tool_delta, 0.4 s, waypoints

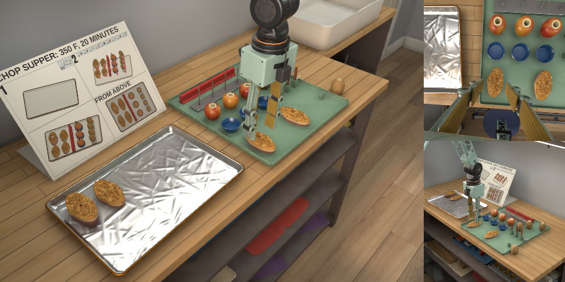R 130 653 832, -2 100 0, 76 2 66, 68. Camera 728, -1 65 76, 100 1 0

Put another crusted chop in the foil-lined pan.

R499507538498499499500
